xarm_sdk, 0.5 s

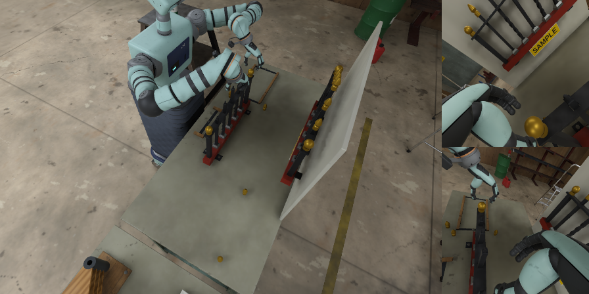R 474 -147 369, -33 6 -94, 63 76 -17, 45, tips 12 11 105, 20 68 106, 5 69 105. L 446 120 288, 0 1 -100, -100 -9 0, 46, tips 13 -10 104, 20 -68 105, 5 -68 105. Base. Camera 744 -801 1015, -23 49 -84, 88 48 4
right.set_servo_cartesian([474.2, -147.3, 369.4, -169.5, -16.8, 137.1])
right.set_gripper_position(478)
right.move_thumb(12.4, 10.5, 104.6)
right.move_index(19.7, 68.3, 105.8)
right.move_middle(4.9, 68.6, 105.4)
left.set_servo_cartesian([446.1, 119.6, 288.3, 179.9, 0.4, -85.0])
left.set_gripper_position(482)
left.move_thumb(12.7, -10.2, 104.4)
left.move_index(19.9, -68.5, 105.0)
left.move_middle(5.1, -68.4, 105.1)
base.move(0.0, 0.0, 0.0)

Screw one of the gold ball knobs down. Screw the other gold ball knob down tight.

right.set_servo_cartesian([458.9, -261.8, 326.7, -178.3, -6.5, 154.2])
right.set_gripper_position(481)
right.move_thumb(12.5, 10.3, 104.6)
right.move_index(19.7, 68.4, 105.8)
right.move_middle(4.9, 68.7, 105.4)
left.set_servo_cartesian([445.6, 116.5, 258.9, 179.9, 0.0, -85.3])
left.set_gripper_position(481)
left.move_thumb(12.8, -10.3, 104.3)
left.move_index(19.9, -68.6, 105.0)
left.move_middle(5.1, -68.3, 105.0)
base.move(0.0, 0.2, 0.0)
